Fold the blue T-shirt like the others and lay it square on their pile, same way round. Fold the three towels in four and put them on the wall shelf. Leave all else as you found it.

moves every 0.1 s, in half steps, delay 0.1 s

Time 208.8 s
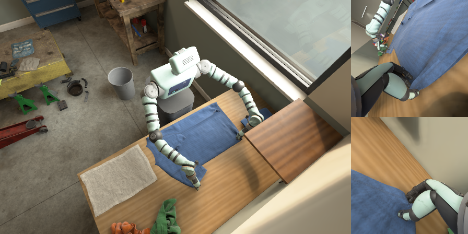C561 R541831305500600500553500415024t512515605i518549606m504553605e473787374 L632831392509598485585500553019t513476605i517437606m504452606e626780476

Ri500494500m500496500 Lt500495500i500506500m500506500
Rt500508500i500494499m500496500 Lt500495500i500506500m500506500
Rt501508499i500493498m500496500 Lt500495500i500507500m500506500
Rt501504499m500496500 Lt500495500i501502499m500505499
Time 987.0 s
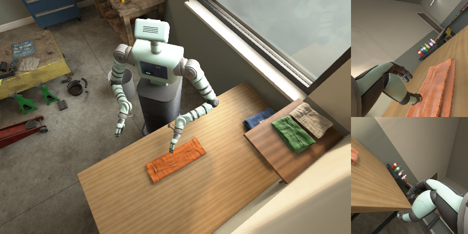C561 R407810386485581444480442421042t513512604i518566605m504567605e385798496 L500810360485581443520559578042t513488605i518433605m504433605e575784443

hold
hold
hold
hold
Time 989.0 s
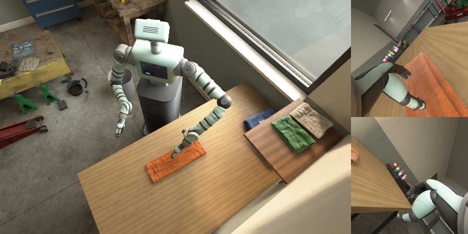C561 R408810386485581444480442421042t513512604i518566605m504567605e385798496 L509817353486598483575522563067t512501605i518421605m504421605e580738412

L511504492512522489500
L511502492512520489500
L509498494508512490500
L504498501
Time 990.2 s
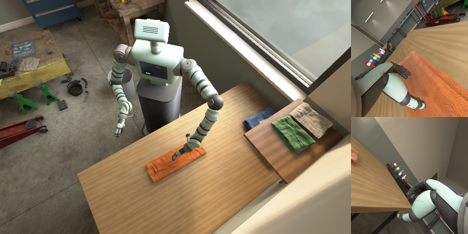C561 R408810386485581444480442421042t513512604i518566605m504567605e385798496 L512818351493600496586508550067t512501605i518421605m504421605e561719398

hold
L500510502502500498500
L501522504
L501528504503500495500
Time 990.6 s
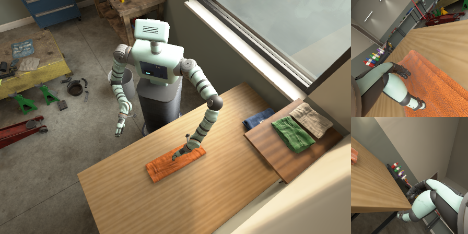C561 R408810387485581443480442421042t513512604i518566605m504567605e385798496 L512820351494600496586507550067t512501605i518421605m504421605e560719398

L500526502503500495500
L498524502501500496500
L500520502501500496500
L500512502
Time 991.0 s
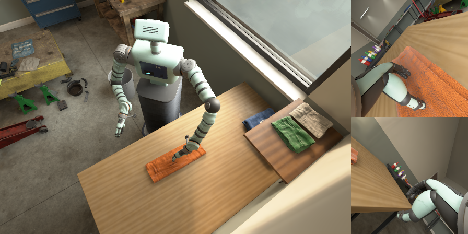C561 R408810386485581444480442421042t513512604i518566605m504567605e385798496 L512827351497600498586504550067t512501605i518421605m504421605e558724397

L500508502
L498508502
L498506502
L498502502
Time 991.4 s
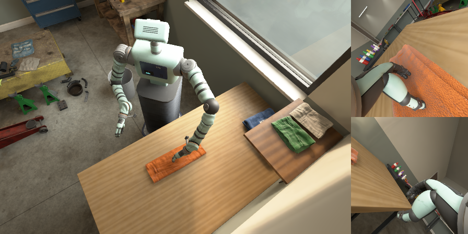C561 R408810386485581443480442421042t513512604i518566605m504567605e385798496 L512830351498600499586503550068t512501605i518421605m504421605e556726396

hold
Lt501500500
hold
Lt501498500i500502500m500503500
Lt501495500i500505500m500505500
Lm500505500
Lt500495500i500505500m500505500
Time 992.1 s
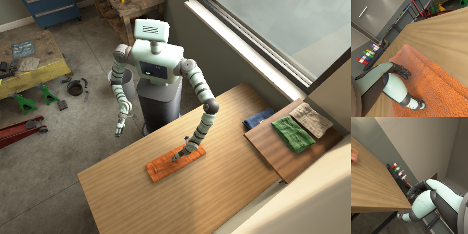C561 R408810386485581443480442421042t513512604i518566605m504567605e385798496 L512830351498600499586503550064t512500604i518423605m504423605e556726396

Lt500495500i500505500m500505500
Lt500494500i500505500m500505500
Li500505500m500505500
Lt500494500i500505500m500505500
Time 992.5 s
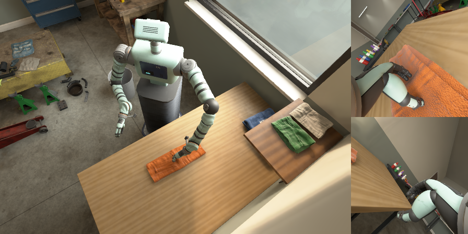C561 R408810386485581443480442421042t513512604i518566605m504567605e385798496 L512830351498600499586503550055t512496604i518428605m504428605e556726396

Lt500494500i500505500m500505500
Li500505500m500505500
Lt501495500i500505500m500505500
Lt501495500i500505500m500505500
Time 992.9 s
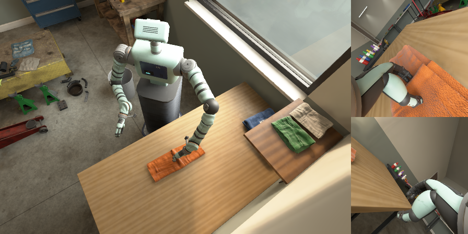C561 R408810386485581443480442421042t513512604i518566605m504567605e385798496 L512830351498600499586503550046t512492604i518433605m504434605e556726396

Lt500495500i500505500m500505500
Lt500495500i500505500m500505500
Lt500495500i500505500m500505500
Lt500495500i500505500m500505500
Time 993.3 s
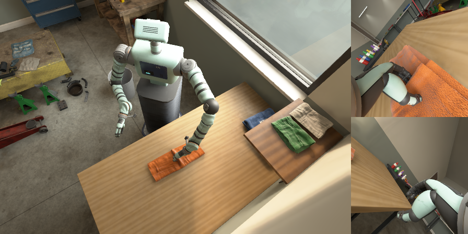C561 R408810386485581443480442421042t513512604i518566605m504567605e385798496 L512830351498600499586503550037t512488604i518438605m504439605e556726396

Lt500495500i500506500m500505500
Lt500495500i500506500m500505500
Lt500495500i500506500m500505500
Lt500494500i500507500m500506500
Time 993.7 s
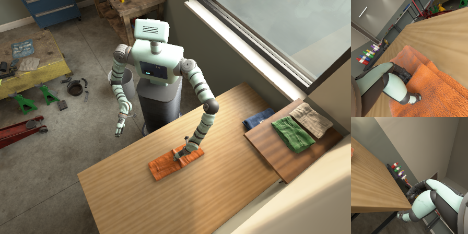C561 R408810387485581443480442421042t513512604i518566605m504567605e385798496 L512830351497600499586503550029t512486605i518444606m504444605e556726396

Lt501494500i500507500m500506500
Lt501494500i500508500m500506500
Lt501494499i500508499m500506499
Lt500493500i500509499m500506500
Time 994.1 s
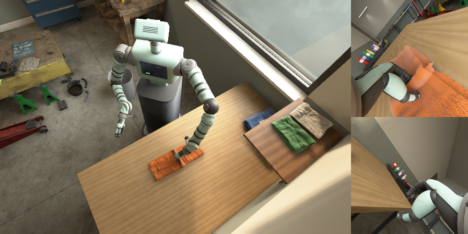C561 R408810387485581443480442421042t513512604i518566605m504567605e385798496 L512830351497600499586503550019t512482605i518450606m504450606e556726396

Lt500493500i500508499m500506500
Lt500493500i500508498m500506500
Lt500497499i499507498m500507499
Lm500507499
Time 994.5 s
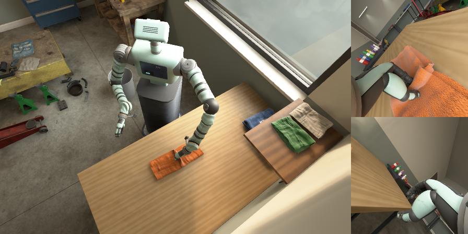C561 R407810387485581443480442421042t513512604i518566605m504567605e385798496 L512830351497600499586503550011t512480605i519457606m503455607e556726396

Lt501488498i499505498m500504498
Lt502477494i498511495m501506496
Lt503469489i498516492m501508494
Lt504469488i498518491m501510494
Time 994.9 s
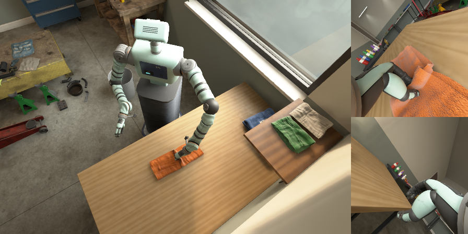C561 R407810386485581443480442421042t513512604i518566605m504567605e385798496 L512830351498600499586503550006t512477605i516458605m504457606e556726396

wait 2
Li497518491
Lt503470487i497519490
hold
Lm497511494
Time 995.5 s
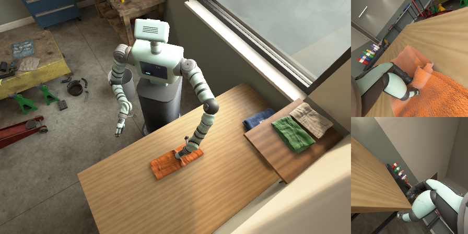C561 R408810386485581443480442421042t513512604i518566605m504567605e385798496 L512830351498600499586503550004t513475605i518459605m507458606e556726396

hold
hold
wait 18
L500492502
L501484504
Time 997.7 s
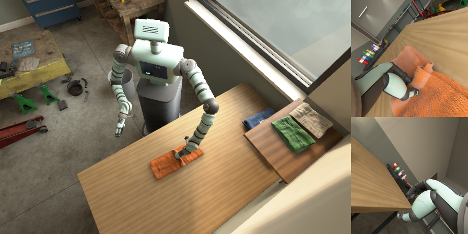C561 R408810386485581443480442421042t513512604i518566605m504567605e385798496 L512829351498600499586503550004t513475605i518459605m506458606e556726396

L500478502
L500476502
L500476502
L501478504
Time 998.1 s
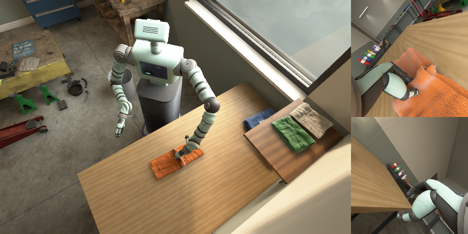C561 R408810386485581443480442421042t513512604i518566605m504567605e385798496 L512825351498600498586503550004t513475605i518459605m506458606e557723396

L499478504
L498476500
L498470502
L500462502
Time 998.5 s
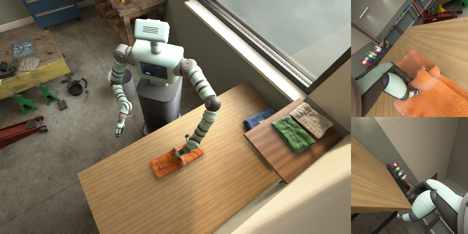C561 R408810386485581444480442421042t513512604i518566605m504567605e385798496 L512821351498600499586503550004t513475605i518459605m506458606e557719397

L500458502
L498458502
L498458502e499468506
L500458502e499470506
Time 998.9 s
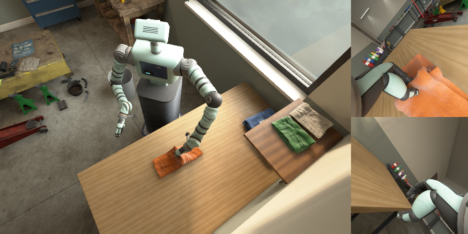C561 R408810386485581443480442421042t513512604i518566605m504567605e385798496 L512812351497600498586503550004t513475605i518459605m506458606e557711398

L501458504e495468505
L498458502502498500500e498466509
L498456502e502470510
L500456502e502472510
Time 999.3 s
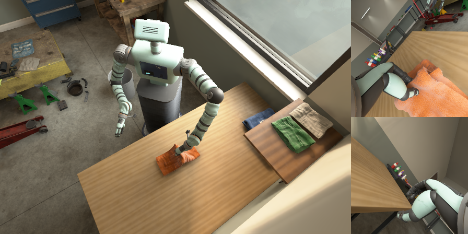C561 R408810386485581443480442421042t513512604i518566605m504567605e385799496 L512804351498600499586502551004t513475605i518459605m506458606e558704400

L500458502e498472509
L498458502e502476510
L498458502e507476513
L498458502e507478513
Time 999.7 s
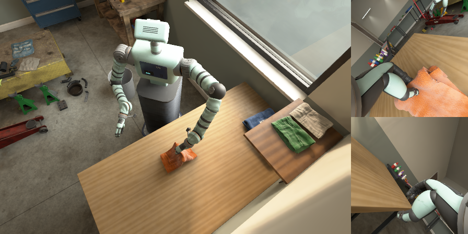C561 R408810386485581443480442421042t513512604i518566605m504567605e385798496 L512795351498600499586502551004t513475605i518459605m506458606e559698402

L498458502500498500500e509480514
L500458502e511480516
L501458504500498500500e511482516
L501458504500496500500e511482516
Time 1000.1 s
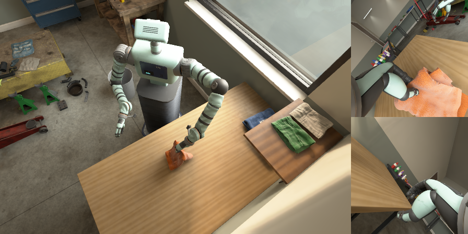C561 R408810386485581443480442421042t513512604i518566605m504567605e385798496 L512787351498600499585502552004t513475605i518459605m506458606e562693406

L500456502500496500500e511484516
L498456502498496500500e511484516
L498458502498496500500e510484516
L500458502500496502500e510486516
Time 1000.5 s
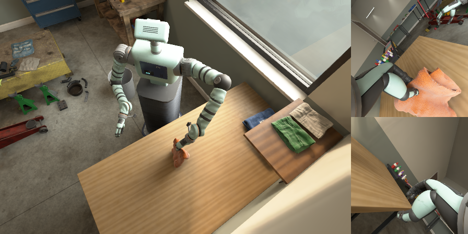C561 R408810386485581443480442421042t513512604i518566605m504567605e385798496 L513778351498600498584503555004t512475605i518459605m506458606e565689410

L501458504500496502500e511488516
L499456504500496500500e510486516
L499456504500496500500e510488516
L500462502500496500500e509490514
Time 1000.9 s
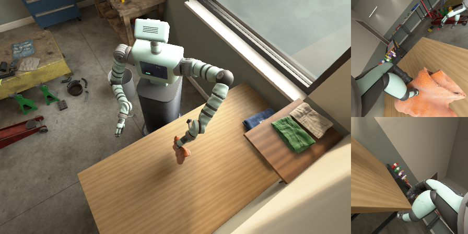C561 R408810386485581443480442421042t513512604i518566605m504567605e385798496 L513769351497600498582503558004t512475605i518459605m506458606e567685414

L500474502
hold
hold
hold
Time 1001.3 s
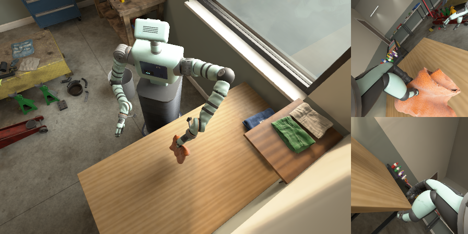C561 R408810386485581443480442421042t513512604i518566605m504567605e385798496 L513765351497600498581503559004t512475605i518459605m506458606e568684416

hold
hold
hold
hold
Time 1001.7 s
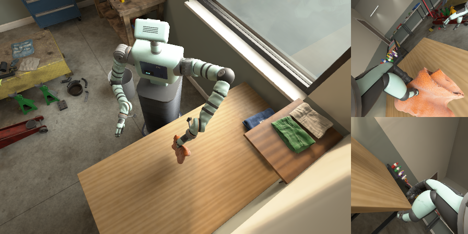C561 R408810386485581443480442421042t513512604i518566605m504567605e385798496 L513765351497600498581503559004t512475605i518459605m506458606e568684416

hold
hold
hold
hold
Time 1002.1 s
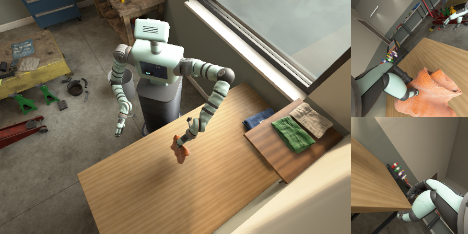C561 R408810386485581444480442421042t513512604i518566605m504567605e385798496 L513765351497600498581503559004t512475605i518459605m506458606e568684416

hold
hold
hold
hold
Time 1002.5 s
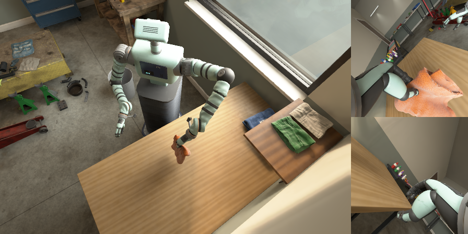C561 R408810386485581443480442421042t513512604i518566605m504567605e385798496 L513765351497600498581503559004t512475605i518459605m506458606e568684416

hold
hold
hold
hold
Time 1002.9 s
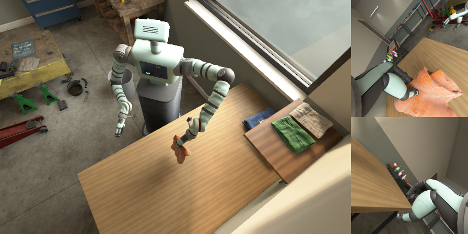C561 R408810386485581444480442421042t513512604i518566605m504567605e385798496 L513765351497600498581503559004t512475605i518459605m506458606e568684416

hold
R500494502e509502502 L498494502498500500500
R500482502e540504514 L499482504e498488502
R500466502e568494523 L499464504e496470503
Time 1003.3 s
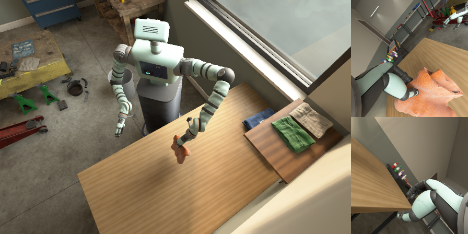C561 R408809386485581444480442421042t513512604i518566605m504567605e386798496 L513765351497600498581504559004t512475605i518459605m506458606e568684416

R499452504e576478521 L501450504e493456504
R499446504e573470516 L501444504e491450504
R498450502e561466508 L499448504e490452502
R498456500e550464506 L496456503e492456500
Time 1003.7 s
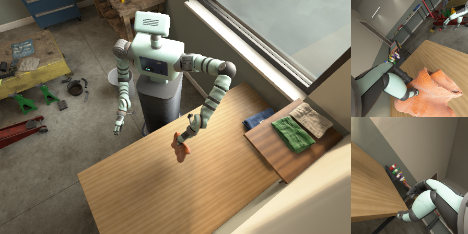C561 R408799387485581443480442421042t513512604i518566605m504567605e401795500 L513754352497600498581504559004t512475605i518459605m506458606e568675418

R498462500e546462507 L498460500e491460498
R498468502e548460506 L498468500e493464495
R500480502e546466507 L498480502e494476493
Re533484503 L498492502
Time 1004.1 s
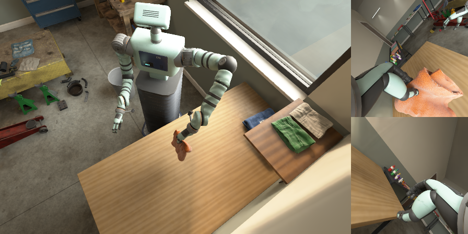C561 R408791386486581444480442421042t513512604i518566605m504567605e412787501 L513746351497600498581504559004t512475605i518459605m506458606e566665418

hold
R498498502
R496496503
hold
